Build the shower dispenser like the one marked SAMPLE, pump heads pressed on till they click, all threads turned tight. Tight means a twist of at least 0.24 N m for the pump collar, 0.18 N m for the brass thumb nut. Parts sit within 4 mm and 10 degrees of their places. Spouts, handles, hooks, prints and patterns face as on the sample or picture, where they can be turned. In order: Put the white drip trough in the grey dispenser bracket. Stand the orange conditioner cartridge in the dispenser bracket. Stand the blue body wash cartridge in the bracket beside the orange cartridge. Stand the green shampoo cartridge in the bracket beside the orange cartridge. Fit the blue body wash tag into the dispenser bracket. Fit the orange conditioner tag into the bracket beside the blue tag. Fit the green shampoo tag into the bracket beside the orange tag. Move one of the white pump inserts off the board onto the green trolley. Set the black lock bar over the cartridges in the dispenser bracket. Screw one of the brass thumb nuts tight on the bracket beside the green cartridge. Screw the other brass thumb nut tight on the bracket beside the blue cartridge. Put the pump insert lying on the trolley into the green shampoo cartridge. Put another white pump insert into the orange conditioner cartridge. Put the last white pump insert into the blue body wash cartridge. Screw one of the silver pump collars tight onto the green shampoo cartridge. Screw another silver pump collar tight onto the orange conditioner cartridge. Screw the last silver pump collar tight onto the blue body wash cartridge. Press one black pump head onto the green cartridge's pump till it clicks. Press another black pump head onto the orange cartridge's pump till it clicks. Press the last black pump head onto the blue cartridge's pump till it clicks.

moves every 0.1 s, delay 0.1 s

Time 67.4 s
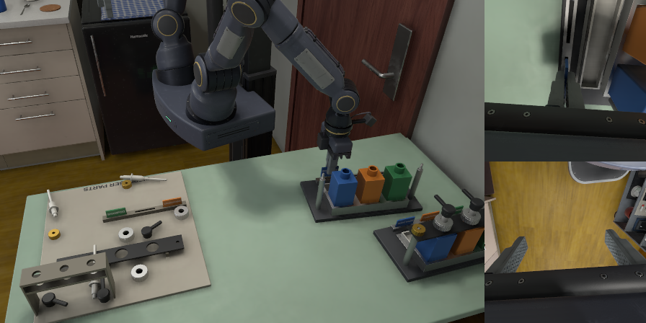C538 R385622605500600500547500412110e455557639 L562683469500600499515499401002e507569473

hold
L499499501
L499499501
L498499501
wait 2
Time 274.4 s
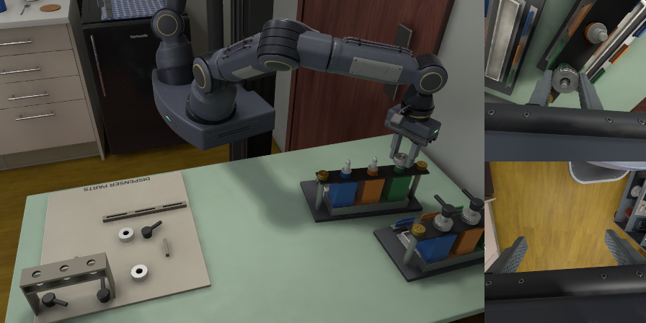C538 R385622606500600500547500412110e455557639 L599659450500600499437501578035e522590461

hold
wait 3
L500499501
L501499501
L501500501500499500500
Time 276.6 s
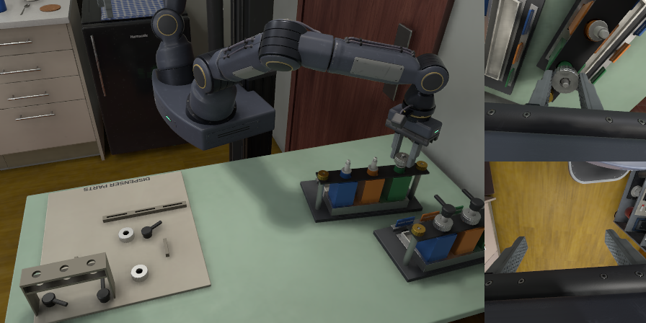C538 R385622605500600500547500412110e455557639 L599659450500600500438501578035e523590461

hold
hold
hold
hold
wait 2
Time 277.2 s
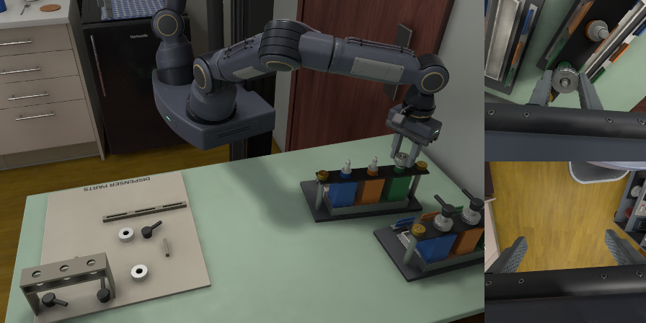C538 R385621605500600500547500412110e455557639 L599659450500600500437500578035e523590461

L500498500
L500499500500499499500
L500502500
L499504501500500500500
L499505501
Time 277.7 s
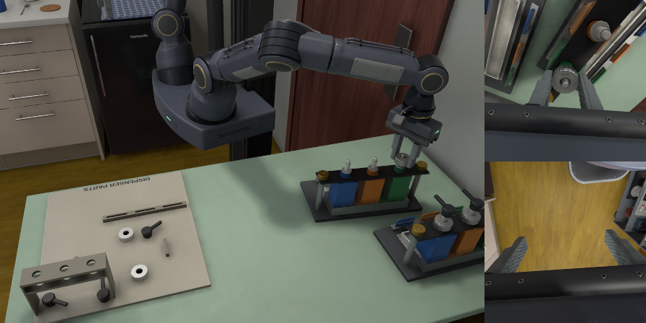C538 R385621605500600500547500412110e455557639 L600660450500600500437500578035e523590461

L499505501
L499505501
L499505501
L499504501
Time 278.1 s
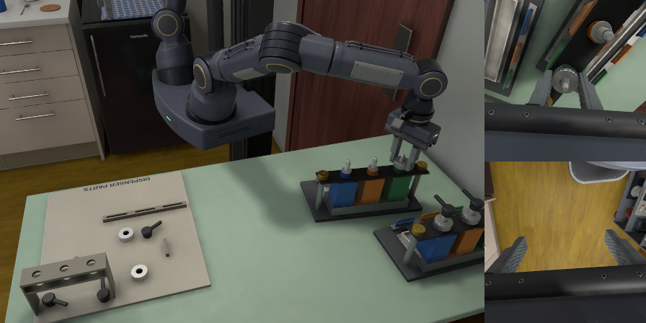C538 R385621605500600500547500412110e455557639 L600662450500600500437500578035e523591461

L499505501
L499507500
L499499500
hold
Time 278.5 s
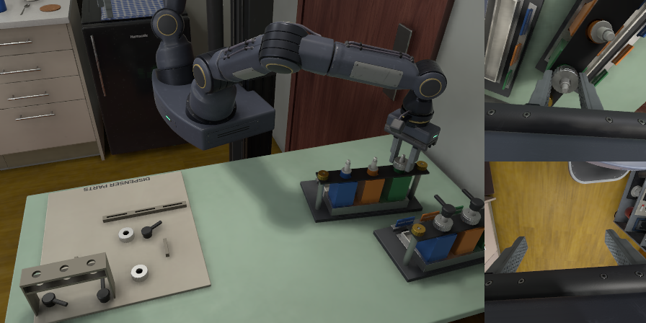C538 R385622606500600500547500412110e455557639 L600662450500600500437500578035e523591461

hold
hold
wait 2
L500499501500521500500
L500499501500542500500
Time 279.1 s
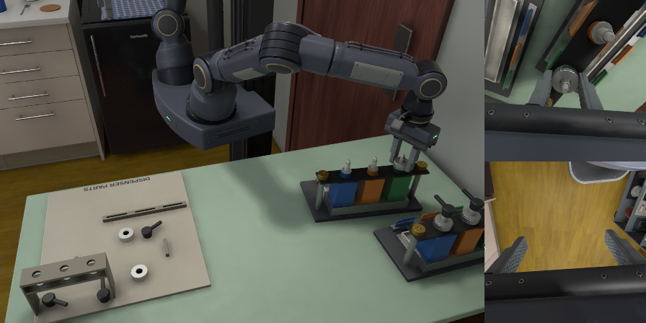C538 R385621605500600500547500412110e455557639 L600662450500600500439500579034e523590461

L499499501500551500500
L499500501500551500500
L499500501500551500500
L499500501501552500500
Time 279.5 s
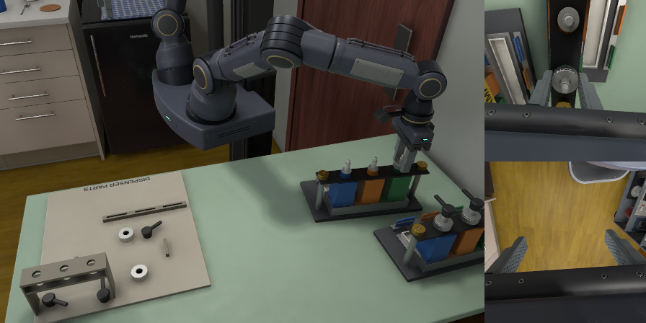C538 R385621605500600500547500412110e455557639 L600663450500600499498501600035e524588463

L499500501501552500500
L499500501500552500500
L500500502500553500500e502497504
L500500502500552500500
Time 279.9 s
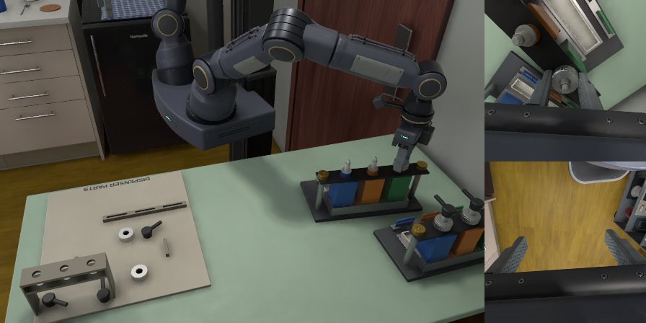C538 R385621605500600500547500412110e455557639 L599663450500600499574501567034e526585467

L500500501501551499500
L499500501501552499500
L500500501500552500500
L500500502500553500500
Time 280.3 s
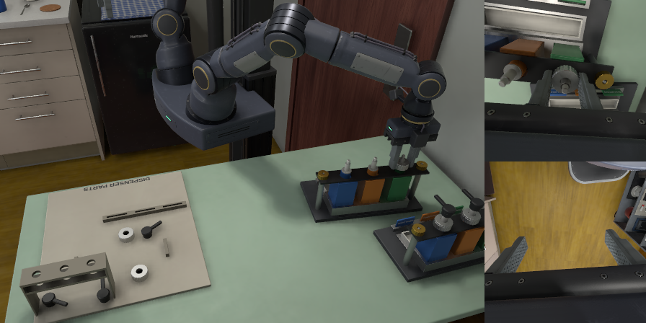C538 R385622605500600500547500412110e455556639 L599663450500600500600500500034e527584469

L500500501500553499500
L500500501500552499500
L500500501500551499500
L500500501500549500500
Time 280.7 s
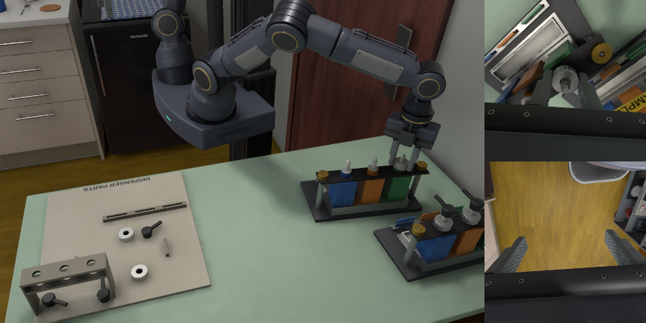C538 R385622605500600500547500412110e455556639 L599663450499600500572500431034e528582472

L500500501500538500500
L500500501500526499500
L500500501500518499500
L500500501500517500500
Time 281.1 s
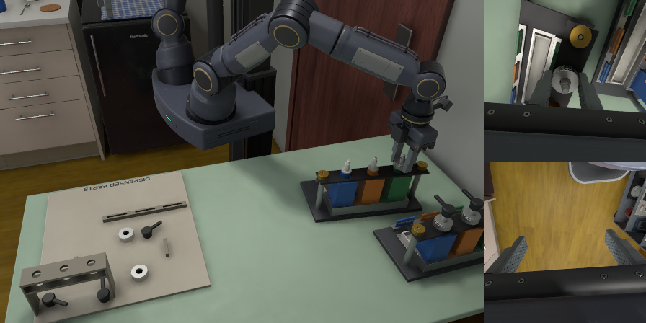C538 R385622605500600500547500412110e455556639 L599663450500600500530500405034e529581474

L500500501500517500500
L500500501500516500500
L500500501500510500500
hold
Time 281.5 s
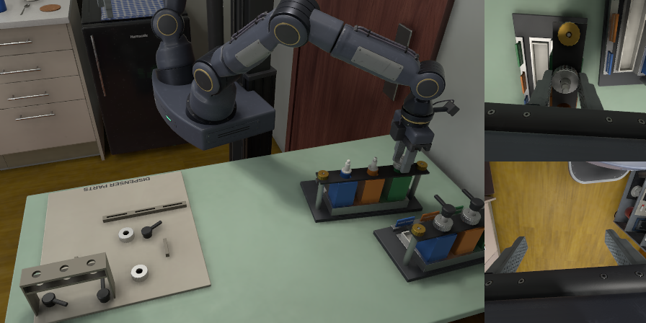C538 R385622605500600500547500412110e455556639 L600663450500600500507500400034e529581475

hold
L499500501500500499510
L499500501500500499507
hold
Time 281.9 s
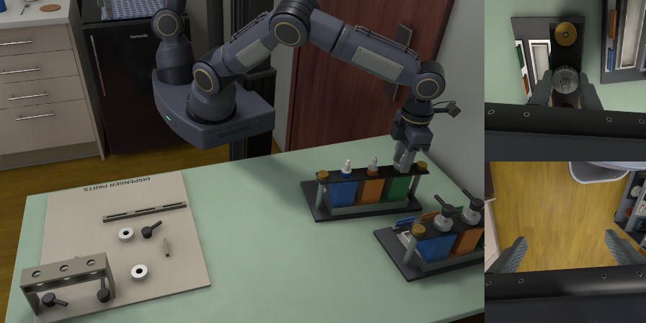C538 R385621605500600500547500412110e455556639 L599663450500600500506500400034e529580475

hold
hold
hold
hold
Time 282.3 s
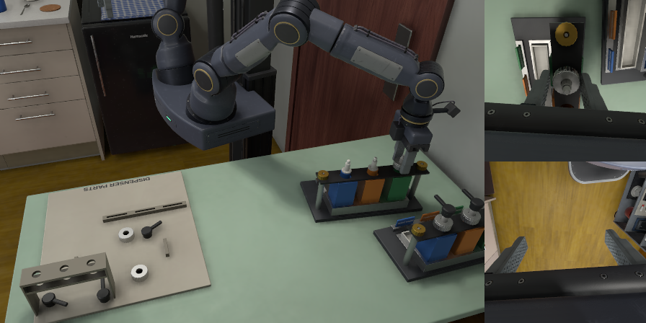C538 R385621605500600500547500412110e455556639 L600663450500600500506500400041e529580475

L499497500
L499496500500496500500
L500497500500477500500
L499498500500457500500
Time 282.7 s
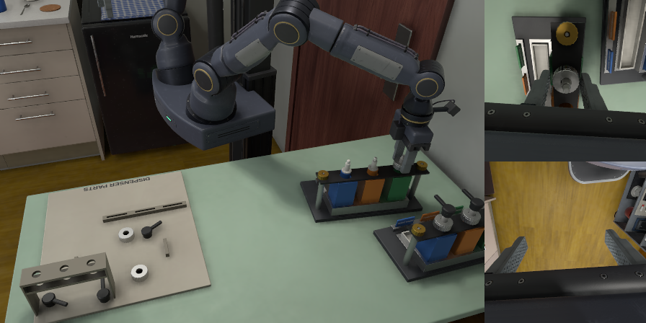C538 R385621605500600500547500412110e455556639 L600662450500600500519500402041e529580474

L499499500500447500500
L499499500500444500500
L499500500499443500500
L499499501499443500500e495506490
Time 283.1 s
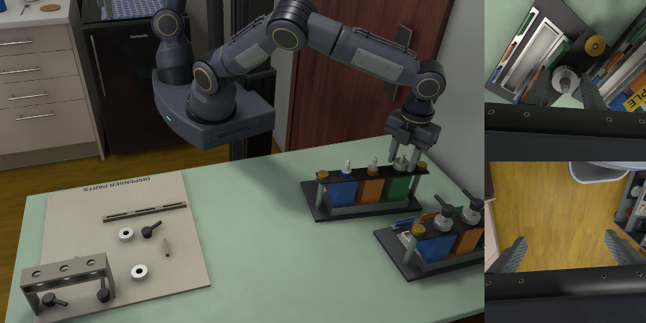C538 R385621605500600500547500412110e455556639 L600662450500600500583500444041e527582472

L499499501500444500500
L499499500500444500500
L499499500500444500500
L499499501500444500500
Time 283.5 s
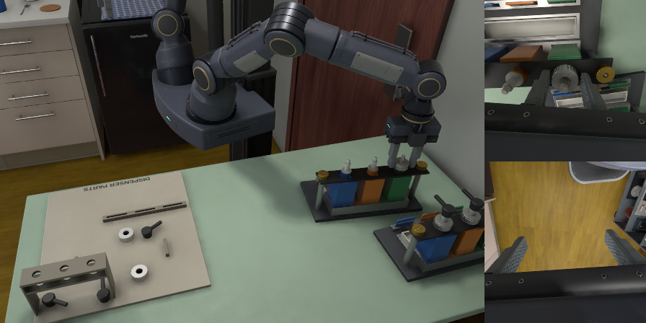C538 R385621605500600500547500412110e455557639 L599662450500600500598500522041e526584468

L500499501500444500500
L500499501499444500500
L499500501499444500500
L499500501500444500500
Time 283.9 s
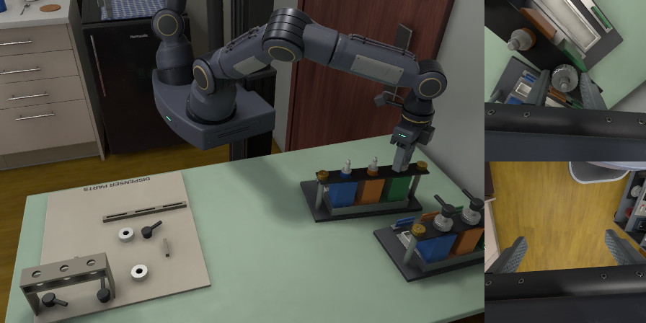C538 R385621605500600500547500412110e455557639 L600662450500600499559500581041e525586466

L499499501500444500500
L499499500500444500500
L499499501500444500500
L500499501500444500500e497509491
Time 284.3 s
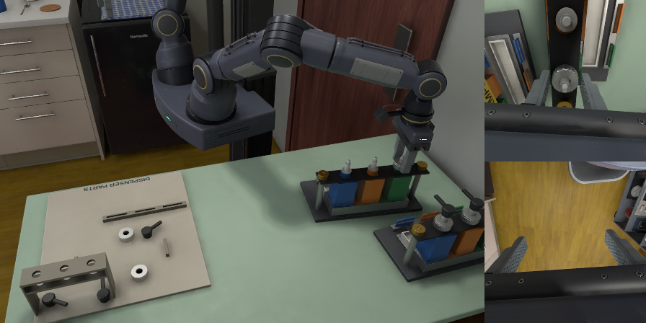C538 R385621605500600500547500412110e455557639 L599662450500600500483500598041e524588463

L500499501499443500500
L499499500499444500500
L499499501500444500500
L499499501500443500500
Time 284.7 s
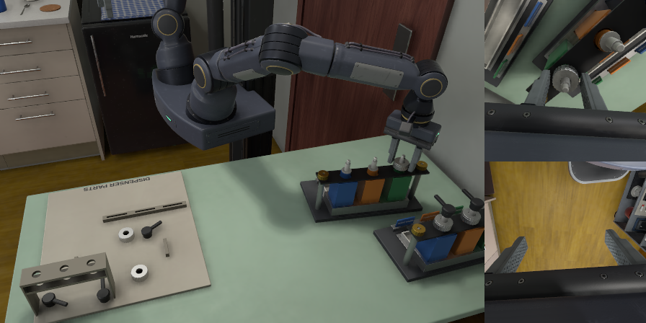C538 R385621605500600500547500412110e455556639 L600662450500600500416500555041e523591460

L499500501500444499500
L499499501500444499500e497510492
L500499501500445500500
L500499500499444500500
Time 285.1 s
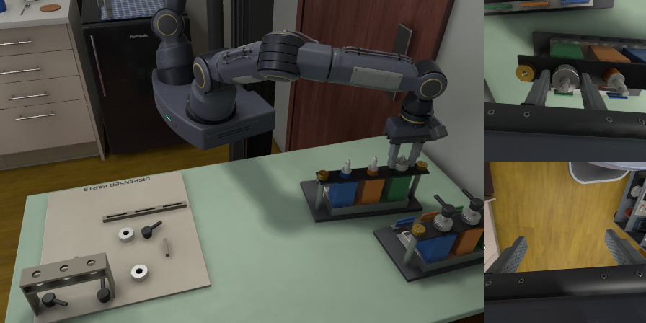C538 R385622605500600500547500412110e455557639 L599662450500600501406500467041e522596457

L499499501499444500500
L499499501500448500500
L499499501500467500500
hold
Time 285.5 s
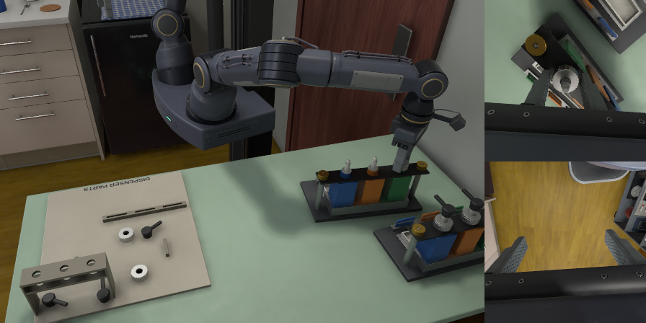C538 R385621605500600500547500412110e455557639 L600662450500600500448500415041e522598455

L499499501500498500500
L499499501500500500490
hold
hold
hold
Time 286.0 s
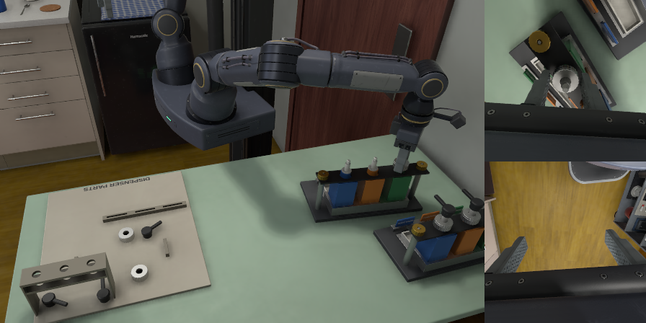C538 R385621605500600500547500412110e455557639 L599662450500600500450500414039e522598455

hold
hold
L500499501500504500500
L500499501500522500496
